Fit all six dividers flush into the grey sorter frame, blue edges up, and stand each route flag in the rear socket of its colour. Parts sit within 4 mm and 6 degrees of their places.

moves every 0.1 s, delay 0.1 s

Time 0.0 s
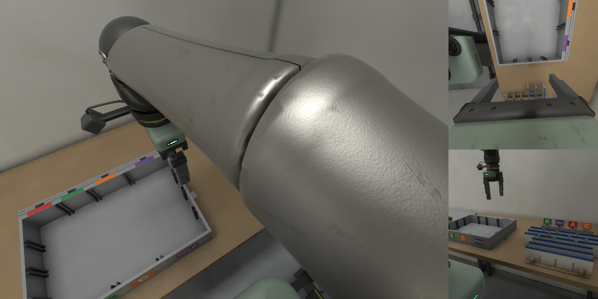C554 R478593315500600500446500584110e533522244

hold
R502500501
R505500503
R513500509
R524501517
R535502524
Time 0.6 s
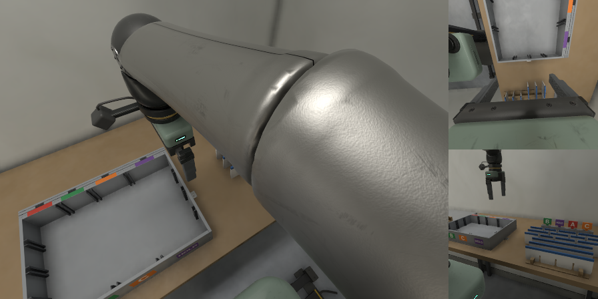C554 R482593318500600500446500584110e534522244

R542502529
R544502531
R544502531
R545502530
R545501530
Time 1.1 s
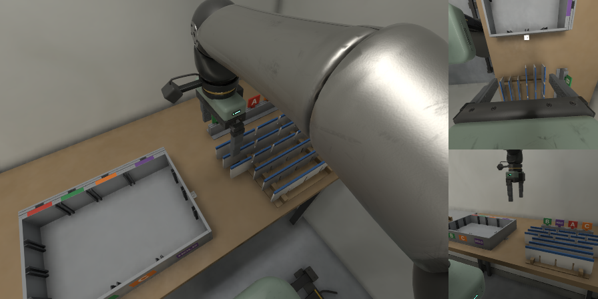C554 R505594334500600500446500584110e538523250

R545502531
R545502531
R544502531500501500500
R545502531
R544502530
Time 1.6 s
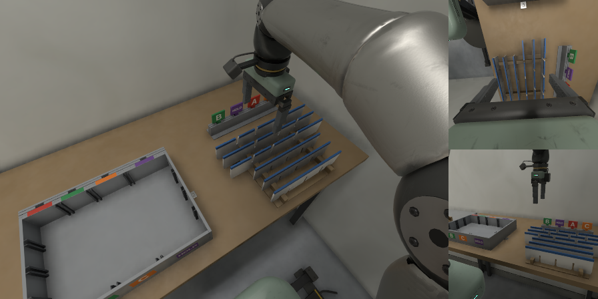C554 R530595351500600500447500585110e544527261

R543502529
R537502526
R529502520
R517501512
R508500506
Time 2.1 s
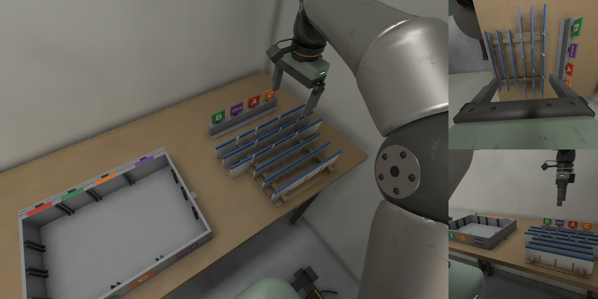C554 R550596364500600500447500585110e550536273

hold
hold
hold
R500515500500500500460
R501534500500500500460
R502562501500500499460
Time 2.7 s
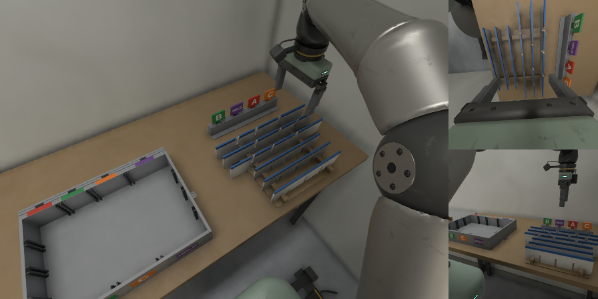C554 R551598365500600500447500585093e551537275

R503581501501500499460
R502566500501500500475
R502537499
R500514500
hold
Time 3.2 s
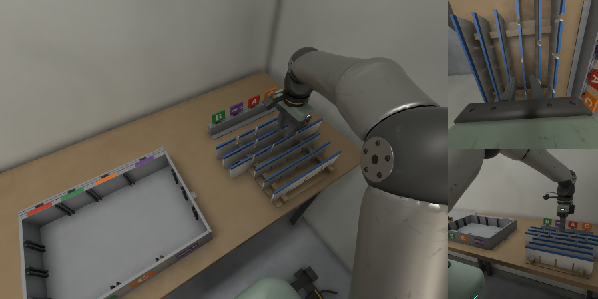C554 R553630365500600500447500585028e552541280

R500500500
hold
R500501500
R500505500
R500512500499500500500
R501521500
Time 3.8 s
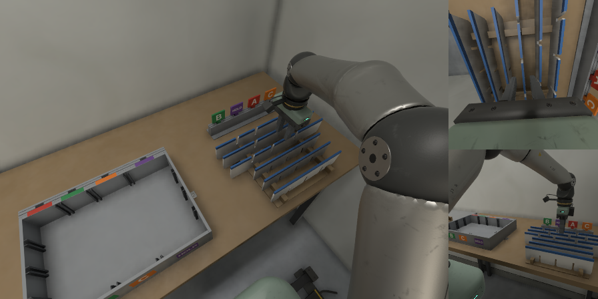C554 R553632365500600501447500585028e552541280

R501527500
R500526500
R500521500
R500512500
R500505500
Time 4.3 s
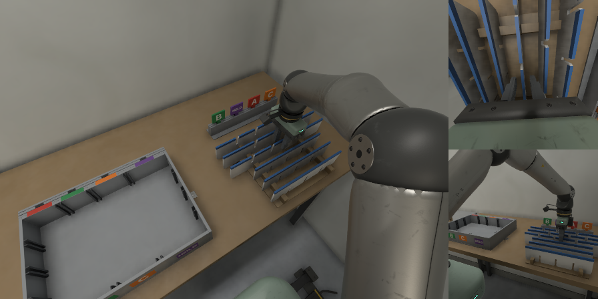C554 R553644365500600500447501585028e552546284

R500501500
hold
R500500500500500500472
hold
hold
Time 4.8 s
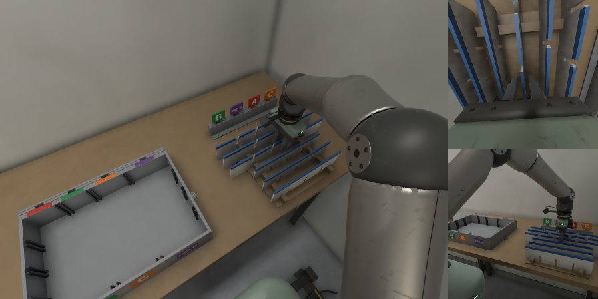C554 R553646365500600500447500585008e552546285

hold
hold
hold
R500495500
R500487500
R500473500
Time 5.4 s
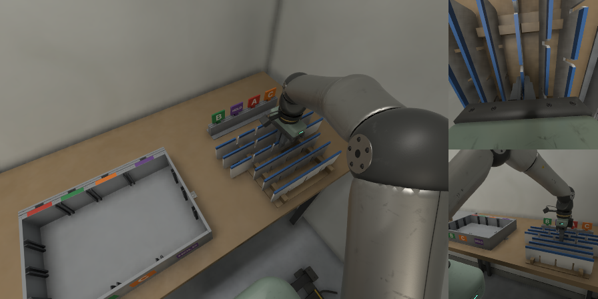C554 R553644365500600500447500585004e552546285

R500461500
R499457499500501500500
R497463497500503500500
R491476492500506500500
R485488487500510500500
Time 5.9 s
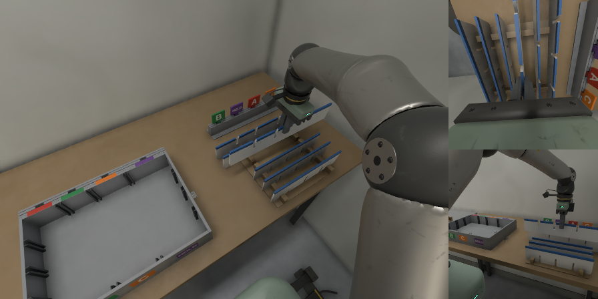C554 R552625364500600500450500587004e552540279

R479496482499515500500
R476498479499518500500
R474499477500518500500
R474500476500518500500
R474500476500519500500
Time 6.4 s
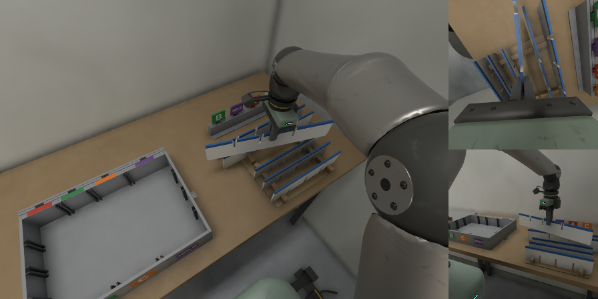C554 R539623353500600500478500598004e546533270

R473500477500519500500
R473500477500518501500
R474500477500518501500
R475500478500518500500
R477501481500516500500
